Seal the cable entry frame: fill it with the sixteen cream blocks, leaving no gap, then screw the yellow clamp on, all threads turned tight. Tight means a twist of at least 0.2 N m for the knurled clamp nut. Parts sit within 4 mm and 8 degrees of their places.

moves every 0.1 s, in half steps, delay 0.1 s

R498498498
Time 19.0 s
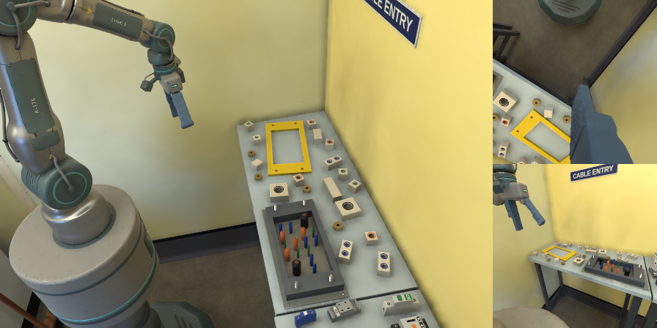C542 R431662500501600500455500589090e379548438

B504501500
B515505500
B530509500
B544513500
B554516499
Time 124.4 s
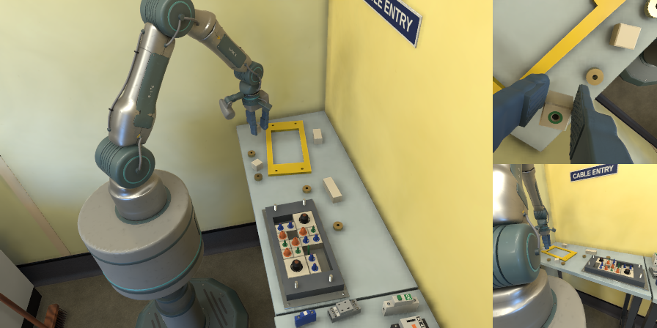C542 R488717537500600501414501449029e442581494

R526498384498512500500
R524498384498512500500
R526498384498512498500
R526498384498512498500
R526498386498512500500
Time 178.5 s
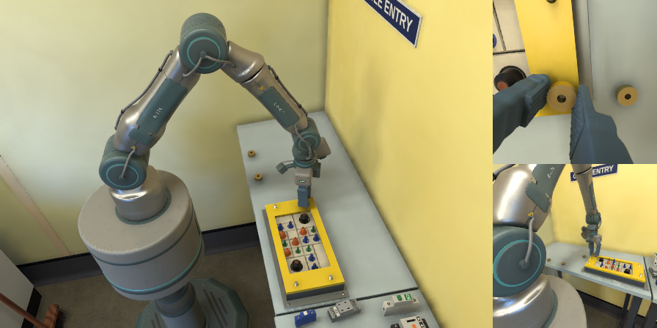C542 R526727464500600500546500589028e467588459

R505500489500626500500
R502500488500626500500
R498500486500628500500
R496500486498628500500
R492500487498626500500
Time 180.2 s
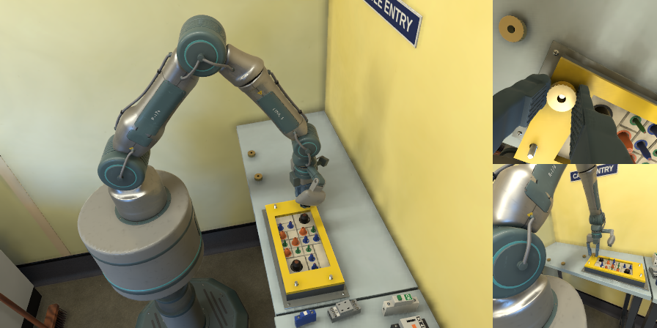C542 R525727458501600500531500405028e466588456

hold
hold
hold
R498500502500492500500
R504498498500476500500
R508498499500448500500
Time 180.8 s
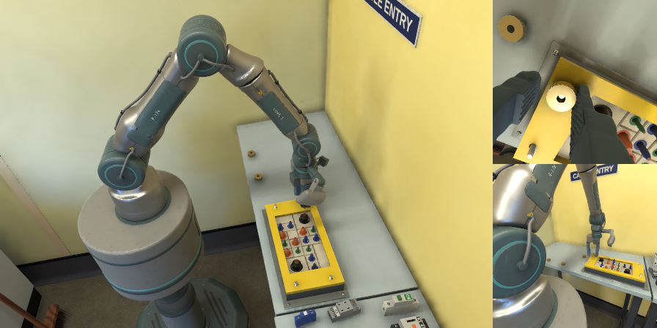C542 R525727458501600500535500406038e467588456

R511498505500414500500
R509498511500392500500
R508498515500384500500
R506496515500384500500
R502496518500384500500
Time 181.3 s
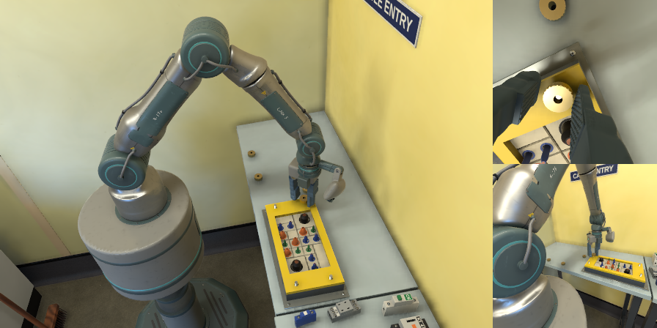C542 R528727460500600500593500462038e468589457

R498496518500384500500
R494498519500384498500
R490498517502384498500
R486498516502384500500
R486496514500384500500
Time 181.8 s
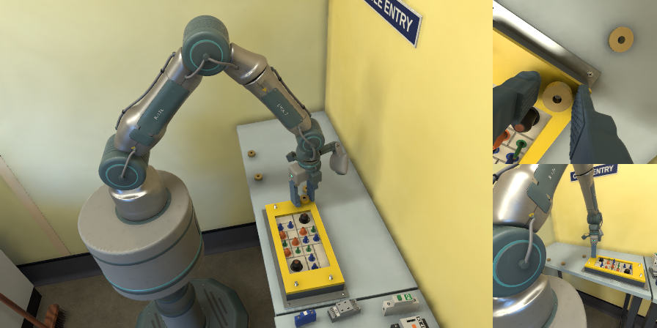C542 R527727464501600500580499560038e467589459

R483496510500384500500
R481498506500384500500
R478498503500384500500
R480498501500384500500
R481496496500384500500
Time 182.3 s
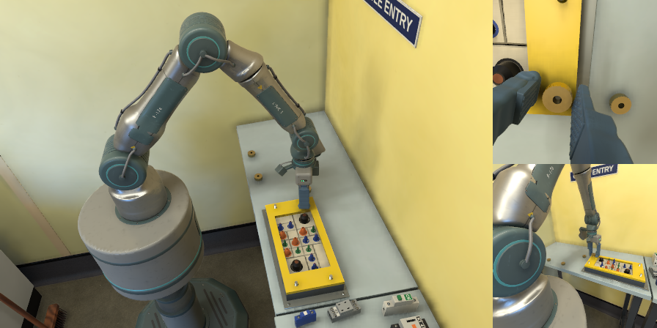C542 R524728466501600500499500600038e466587460

R481498492500384500500
R485496490500384500500
R486498488500384500500
R488498485500384500500
R492498483500384500500
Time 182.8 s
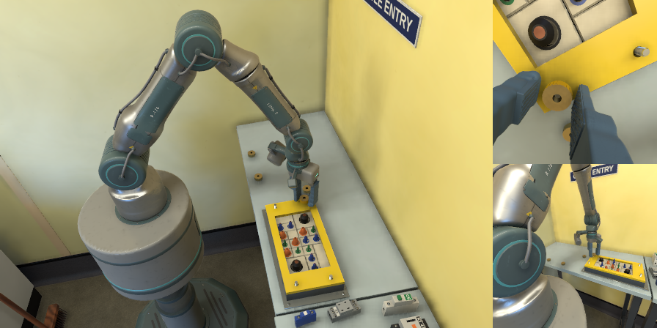C542 R520727463501600500409501542038e464586459

R496496482498384500500
R500498482498384500500
R504498483498384500500
R505498489500410500500
R506498499500452500500
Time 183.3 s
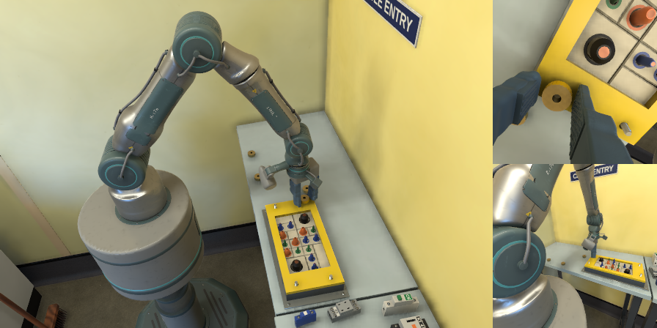C542 R520727459501600500417501444038e464586456

R505498505500486500462
hold
hold
hold
hold
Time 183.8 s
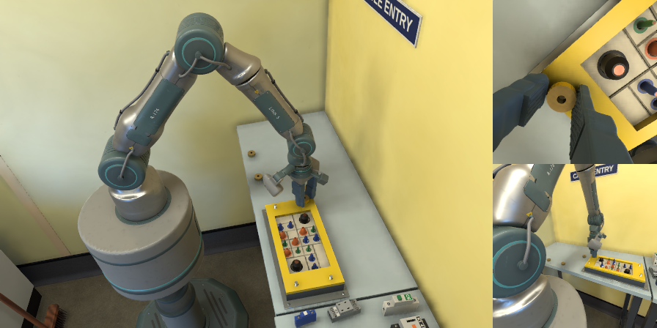C542 R521728459500600500424500435027e465586457

hold
R496498502500514498500
R495498505500536498500
R495498507500566500500
R493498511500594500500
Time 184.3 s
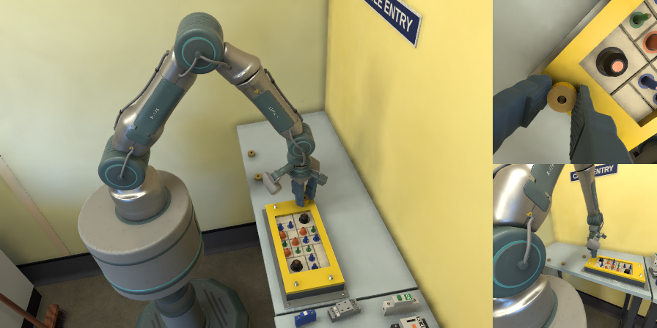C542 R521728460501600500417501444027e465586457

R496498513500612500500
R498498514502618500500
R500498514502620500500
R502498512502620500500
R505498511502620500500
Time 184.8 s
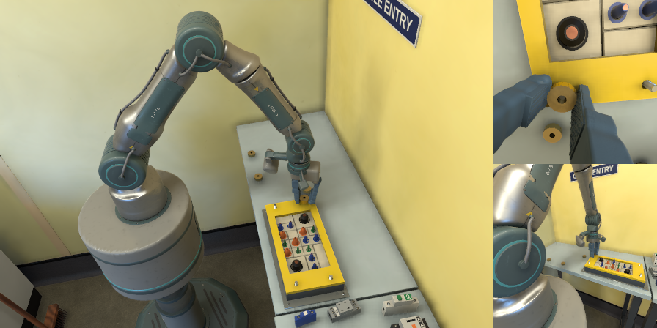C542 R521728463500600499406501534027e465586459

R507498509502620500500
R507498507500620498500
R509498505500620500500
R508498501500620500500
R508498499500620498500
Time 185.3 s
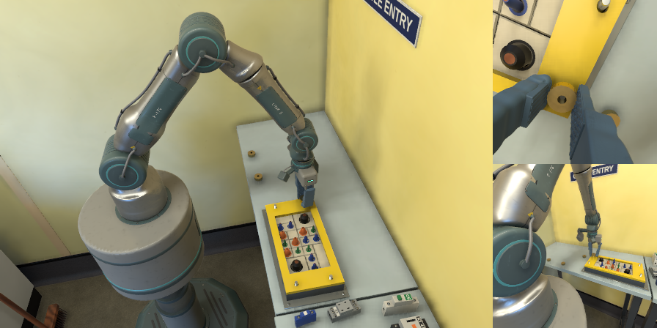C542 R524728465500600500495500600027e466588460

R507498495500620498500
R507498493500620500500
R505498491500620500500
R503498490500620500500
R501498490500620500500
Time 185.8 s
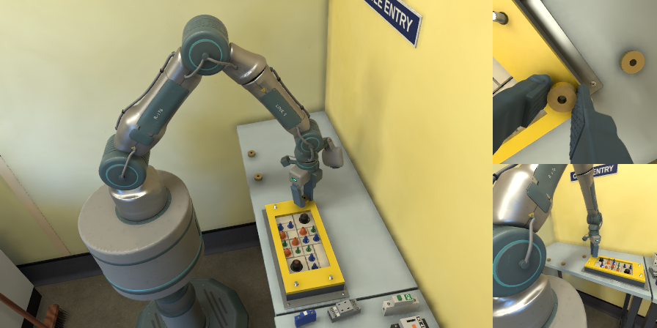C542 R526728463500600501579499562027e467589459

R498498488498620500500
R495498489498620500500
R493498489498620500500
R491498491500620500500
R489498491500620500500
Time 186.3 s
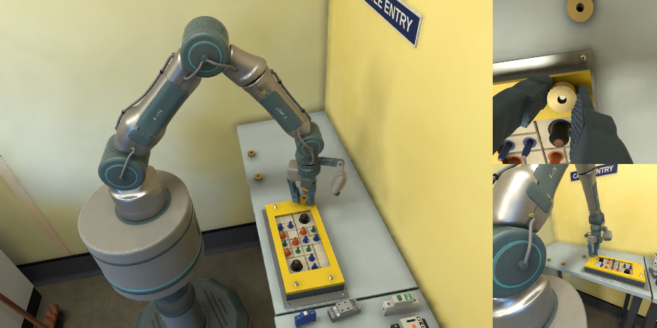C542 R527728460501600500588499452027e467588457

R487498494500608502500
R490498497500584502500
R492498499500554500500
R494498501500526500500
hold
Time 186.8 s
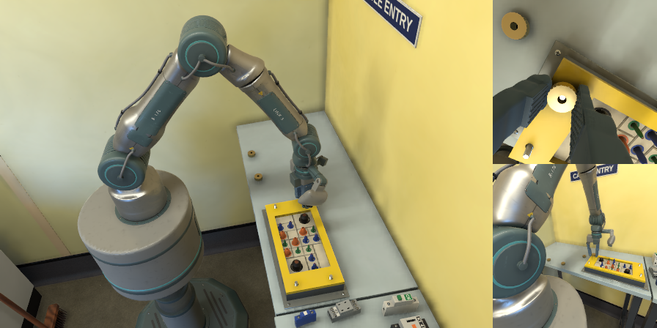C542 R525728458501600500532500405027e466588456

hold
R498498502500498502512
hold
hold
hold
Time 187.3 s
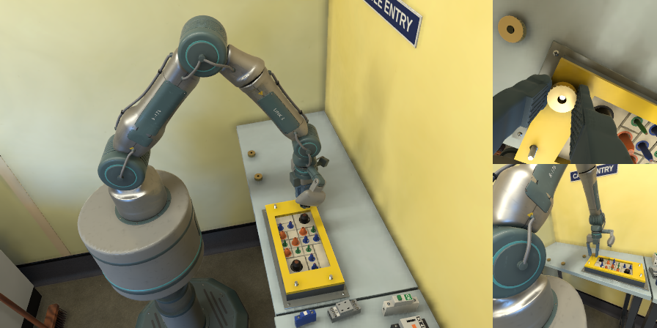C542 R525728458501600500531500405038e467588456

R498498500500498500500
R502498498500484500500
R506496497500462500500
R510496501500426498500
R511498507500394498500
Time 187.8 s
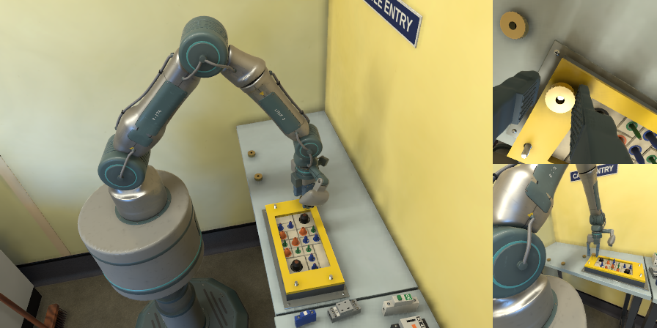C542 R526728458500600500548500412039e467588456

R510498515500378500500
R506496517500374500500
R503496520500374500500
R499496520500374500500
R495498521502374500500
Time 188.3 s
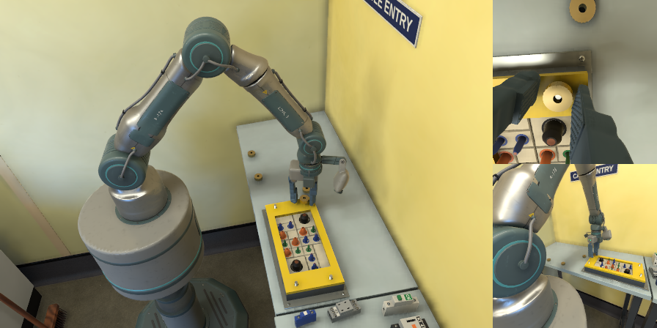C542 R528728462500600500600500501039e468589458

R490498517502376500500
R486498516500376500500
R484496514500374498500
R481496510502374500500
R478496505502376500500
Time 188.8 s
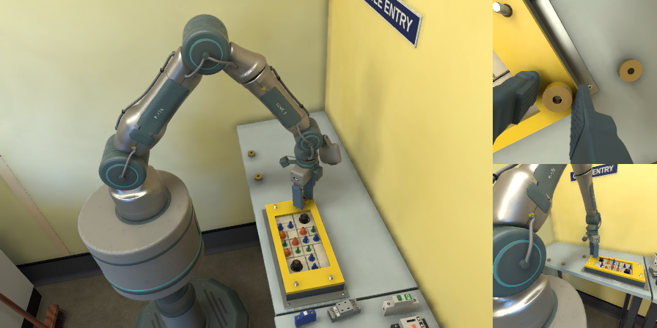C542 R526728466501600500543500590039e467588460

R478498501500376500500
R478498499500374500500
R479498495500374500500
R483498490500374500500
R486496486500376500500
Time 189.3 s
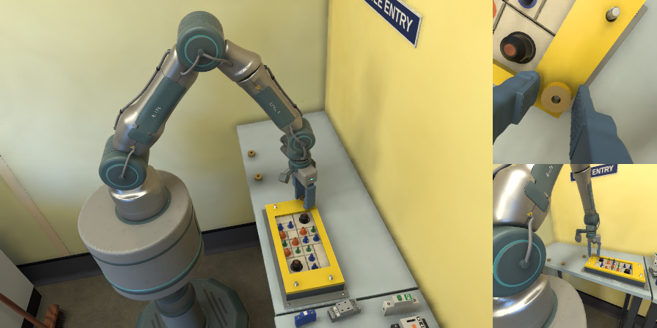C542 R521728465501600500438500579039e465586460

R488498483500376500500
R492498483500374500500
R496498482498374500500
R500496482498374500500
R504496481500374500500
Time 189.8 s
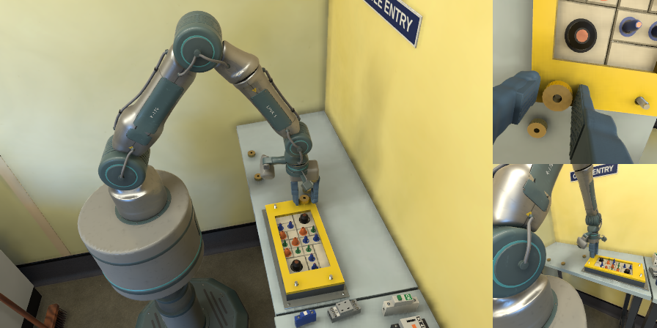C542 R519728461501600500400501491039e464586458

R508498485500374500500
R511498489500384498500
R510498497500424498500
R505498505500470500461
hold
